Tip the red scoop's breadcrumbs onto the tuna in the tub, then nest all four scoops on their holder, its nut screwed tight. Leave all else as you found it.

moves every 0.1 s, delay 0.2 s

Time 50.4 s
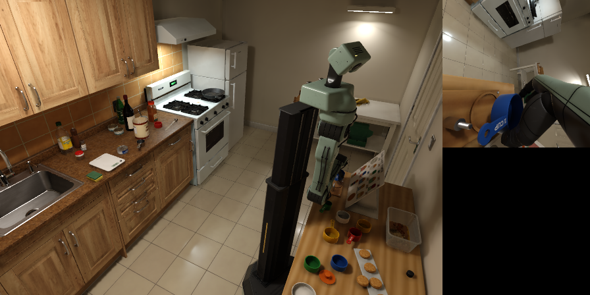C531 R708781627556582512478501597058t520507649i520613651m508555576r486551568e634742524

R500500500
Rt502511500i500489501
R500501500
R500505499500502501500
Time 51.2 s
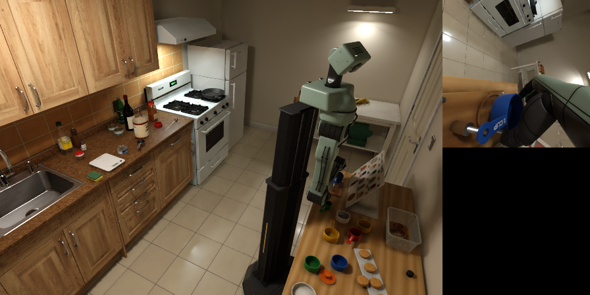C531 R707786627556582511480501598058t521507649i520613651m508555576r486551568e633742523

R499513499
R500512500
R500511500
R500506500
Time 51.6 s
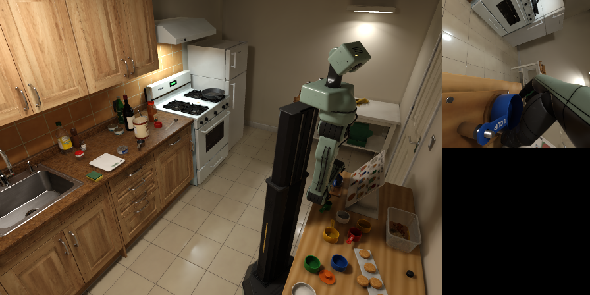C531 R707792627556582511480501598058t520507649i520613651m508555576r486551568e633742523

hold
hold
R500500500t500509500i500492501
R500501500t500503500i500497500
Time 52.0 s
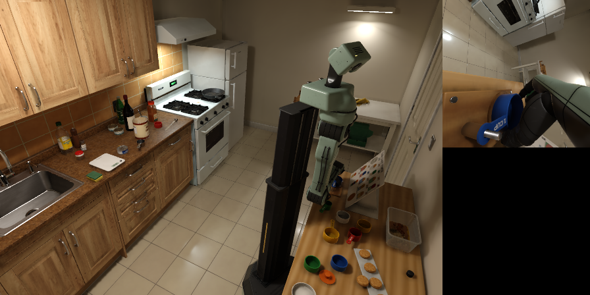C531 R707794627556582511480501598058t520507649i520613651m508555576r486551568e633742523

Rt500499500i500501500
R500499500
Rt500499500
R500497500t500499500i500500501
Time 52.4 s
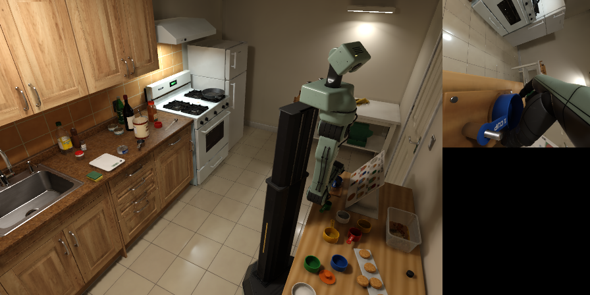C531 R707795627556582511480501598060t520506649i519614650m508555576r486551568e633742523

R500488499t500497500i500503500
R500478497500501500500t500499500i500501500
R499468489500505500500t500498500m500499503r500499503
R498461479500510500500t500496500m500499507r500499506
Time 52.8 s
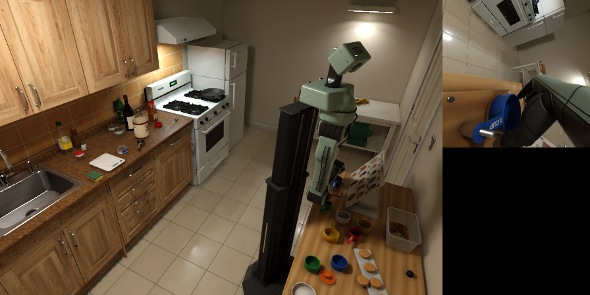C531 R707791626556582511480501598063t520504649i519616651m508555576r486551568e633742523

R498463469500516500500i500499500m500500507r500499506
R498470460500520501500t500497500m500500507r500499507
R497477455499522500500i500498500m500499506r500499505
R498482452499524500500t500499500i500498499m500499505r500499504
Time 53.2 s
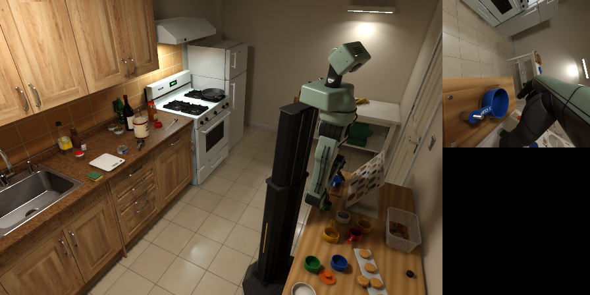C531 R707775615556583501498500600066t520500649i519615651m508554583r487550574e629742518

R498485451500525500500i500499499m500499503r500499503
R498487450499525500500m500500502
R498488449499525500500
R498490448499526500500
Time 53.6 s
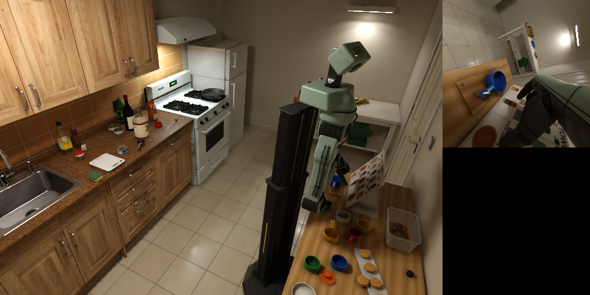C531 R705767593552583482533500594065t520499649i520613650m508552589r487549579e622740507

R498492448499526500500
R499492448499526500500
R499493447499525500500
R499494447498525500500
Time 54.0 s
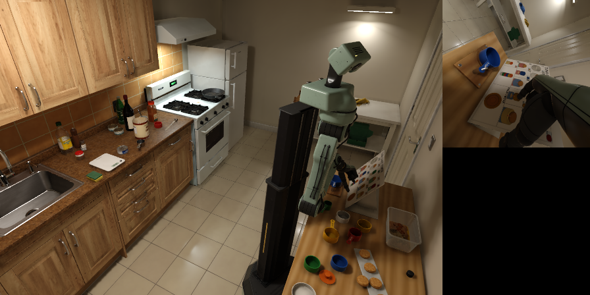C531 R703763569541584464566500575066t520498649i520614650m508553590r487548580e615738499

R499495447498526500500
R499496447499526500500
R500496446499526500500
R500497446499526500500
